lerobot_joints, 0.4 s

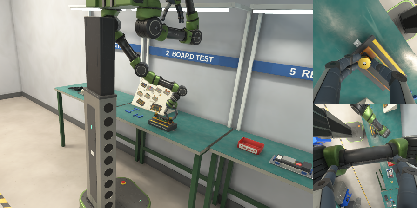R joints -2 78 130 -1 113 1, 266 -215 1619, 0 0 -100, 100 0 0, 126, tips 0 -75 146, 12 74 147, -12 74 147. L joints -41 31 41 3 -111 4, 436 -94 899, 0 -1 -100, -81 59 -1, 21, tips 0 20 145, 12 -17 146, -12 -19 146. Torso joints 823. Base. Camera -719 -1320 1572, 60 73 -32, 79 -61 6
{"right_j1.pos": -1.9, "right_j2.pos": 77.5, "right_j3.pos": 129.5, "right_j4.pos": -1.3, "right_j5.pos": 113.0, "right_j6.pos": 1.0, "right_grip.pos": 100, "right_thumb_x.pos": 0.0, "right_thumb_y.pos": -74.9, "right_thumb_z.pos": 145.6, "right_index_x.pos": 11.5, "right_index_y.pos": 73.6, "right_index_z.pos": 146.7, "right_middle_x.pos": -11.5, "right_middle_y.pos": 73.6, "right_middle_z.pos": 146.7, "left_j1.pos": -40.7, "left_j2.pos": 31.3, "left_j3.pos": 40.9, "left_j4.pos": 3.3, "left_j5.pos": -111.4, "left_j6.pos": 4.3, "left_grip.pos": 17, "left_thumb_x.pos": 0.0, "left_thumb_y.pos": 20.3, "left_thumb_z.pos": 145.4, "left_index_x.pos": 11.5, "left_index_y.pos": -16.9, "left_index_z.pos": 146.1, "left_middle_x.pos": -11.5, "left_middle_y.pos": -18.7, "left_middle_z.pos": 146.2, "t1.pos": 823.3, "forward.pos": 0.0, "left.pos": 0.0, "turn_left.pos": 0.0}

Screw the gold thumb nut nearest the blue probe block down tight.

{"right_j1.pos": -1.9, "right_j2.pos": 77.5, "right_j3.pos": 129.4, "right_j4.pos": -1.3, "right_j5.pos": 113.1, "right_j6.pos": 1.0, "right_grip.pos": 100, "right_thumb_x.pos": 0.0, "right_thumb_y.pos": -74.8, "right_thumb_z.pos": 145.6, "right_index_x.pos": 11.5, "right_index_y.pos": 73.6, "right_index_z.pos": 146.8, "right_middle_x.pos": -11.5, "right_middle_y.pos": 73.6, "right_middle_z.pos": 146.8, "left_j1.pos": -47.6, "left_j2.pos": 25.0, "left_j3.pos": 51.3, "left_j4.pos": -29.6, "left_j5.pos": -103.2, "left_j6.pos": -48.3, "left_grip.pos": 5, "left_thumb_x.pos": 0.0, "left_thumb_y.pos": 14.9, "left_thumb_z.pos": 143.5, "left_index_x.pos": 11.5, "left_index_y.pos": -15.4, "left_index_z.pos": 145.1, "left_middle_x.pos": -11.5, "left_middle_y.pos": -16.1, "left_middle_z.pos": 145.2, "t1.pos": 823.2, "forward.pos": 0.1, "left.pos": 0.0, "turn_left.pos": 0.0}
